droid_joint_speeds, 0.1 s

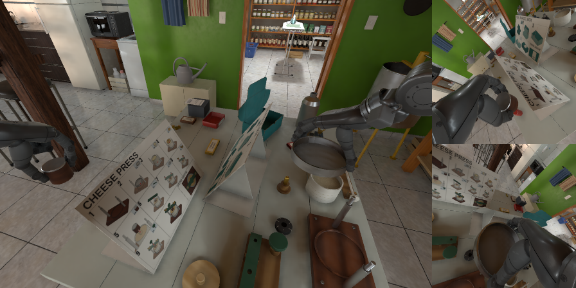R joints 68 72 -43 115 89 -79 9, 421 -300 347, -1 0 -100, 85 52 0, 96, tips 15 -23 117, 21 117 118, 4 116 119, -12 111 120, -29 108 100. L joints 119 77 -100 116 97 -67 10, 417 300 359, 0 0 -100, -87 50 0, 37, tips 15 -21 125, 24 -73 125, 6 -73 125, -10 -43 56, -22 -42 51. Torso joints 360. Base. Camera 80 -12 665, 78 -8 -62, -10 -99 0

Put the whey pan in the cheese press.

[-0.02, 0.03, 0.00, -0.02, 0.02, 0.03, -0.04, 0.00, 0.000, 0.000, 0.000, 0.000, 0.000, 0.000, 0.000, 0.000, 0.000, 0.000, 0.000, 0.000, 0.000, 0.000, 0.000, 0.00, -0.03, 0.00, 0.01, -0.01, 0.00, 0.04, 0.77, 0.000, 0.000, 0.000, 0.000, 0.000, 0.000, 0.000, 0.000, 0.000, 0.000, 0.000, 0.000, 0.000, 0.000, 0.000, 0.000, -0.001, 0.004, 0.00]
